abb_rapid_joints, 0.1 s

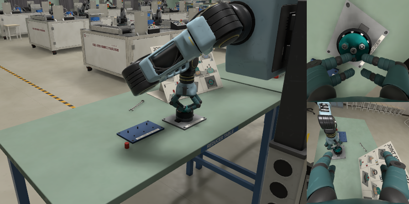R joints 0 65 18 125 -69 74 -141, 419 -217 345, 30 76 -58, 95 -22 21, 112, tips 19 -66 131, 19 66 131, -19 66 131, -19 -66 131. L joints 50 30 -83 116 53 -92 113, 327 49 55, 0 0 -100, -87 -50 0, 16, tips 19 14 109, 19 -18 111, -19 -14 109, -19 14 109. Torso joints 773. Base. Camera -345 885 525, 67 -64 -37, -70 -72 -1
T_ROB_R: MoveAbsJ [0.5,65.1,17.6,125.4,-68.8,73.7,-141.1], vmax, fine, tool0;
T_ROB_R: g_MoveTo 111.7;
T_ROB_R: Set_thumb [18.6,-65.9,131.1];
T_ROB_R: Set_index [18.6,65.7,131.2];
T_ROB_R: Set_middle [-18.6,65.7,131.2];
T_ROB_R: Set_ring [-18.6,-65.7,131.2];
T_ROB_L: MoveAbsJ [49.8,30.3,-83.2,116.2,52.5,-92.0,113.0], vmax, fine, tool0;
T_ROB_L: g_MoveTo 16.5;
T_ROB_L: Set_thumb [18.6,14.4,109.0];
T_ROB_L: Set_index [18.6,-18.3,111.0];
T_ROB_L: Set_middle [-18.6,-14.2,109.4];
T_ROB_L: Set_ring [-18.6,13.8,109.0];
Set_torso [773.3];
Set_base [0.0,0.0,0.0];

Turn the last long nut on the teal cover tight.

T_ROB_R: MoveAbsJ [0.2,64.9,18.0,125.5,-68.8,73.8,-141.1], vmax, fine, tool0;
T_ROB_L: MoveAbsJ [49.8,30.1,-83.4,116.3,52.4,-92.0,113.0], vmax, fine, tool0;
T_ROB_L: g_MoveTo 1.2;
T_ROB_L: Set_thumb [18.6,14.3,108.4];
T_ROB_L: Set_index [18.6,-10.3,107.0];
T_ROB_L: Set_middle [-18.6,-14.1,109.4];
T_ROB_L: Set_ring [-18.6,13.7,109.2];
Set_base [-0.3,-0.1,0.0];
